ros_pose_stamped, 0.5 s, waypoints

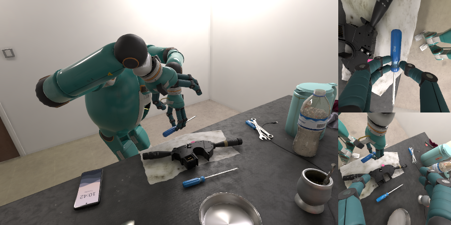R 440 -429 278, 26 66 -71, 88 13 45, 109, tips 0 -63 146, 12 62 147, -12 62 147. L 381 -278 89, 1 -5 -100, -79 61 -4, 16, tips 0 19 145, 12 -14 147, -12 -15 147. Camera 582 -973 493, -28 86 -42, 96 28 -8
right_pose: {position: {x: 0.4399, y: -0.4286, z: 0.2776}, orientation: {x: -0.545, y: -0.746, z: -0.370, w: 0.096}}
right_gripper: {position: 0.1085}
right_thumb: {thumb_x: 0.0000, thumb_y: -0.0634, thumb_z: 0.1459}
right_index: {index_x: 0.0115, index_y: 0.0623, index_z: 0.1470}
right_middle: {middle_x: -0.0115, middle_y: 0.0623, middle_z: 0.1470}
left_pose: {position: {x: 0.3807, y: -0.2775, z: 0.0890}, orientation: {x: 0.440, y: -0.898, z: 0.024, w: 0.008}}
left_gripper: {position: 0.0163}
left_thumb: {thumb_x: 0.0000, thumb_y: 0.0186, thumb_z: 0.1453}
left_index: {index_x: 0.0115, index_y: -0.0144, index_z: 0.1466}
left_middle: {middle_x: -0.0115, middle_y: -0.0152, middle_z: 0.1468}

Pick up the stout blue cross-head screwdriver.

right_pose: {position: {x: 0.4400, y: -0.3984, z: 0.2753}, orientation: {x: -0.545, y: -0.746, z: -0.371, w: 0.097}}
right_gripper: {position: 0.0771}
right_thumb: {thumb_x: 0.0000, thumb_y: -0.0510, thumb_z: 0.1458}
right_index: {index_x: 0.0115, index_y: 0.0408, index_z: 0.1468}
right_middle: {middle_x: -0.0115, middle_y: 0.0408, middle_z: 0.1468}
left_pose: {position: {x: 0.4074, y: -0.2664, z: 0.1212}, orientation: {x: 0.502, y: -0.851, z: 0.147, w: 0.040}}
left_gripper: {position: 0.0017}
left_thumb: {thumb_x: 0.0000, thumb_y: 0.0083, thumb_z: 0.1418}
left_index: {index_x: 0.0115, index_y: -0.0067, index_z: 0.1442}
left_middle: {middle_x: -0.0115, middle_y: -0.0066, middle_z: 0.1440}
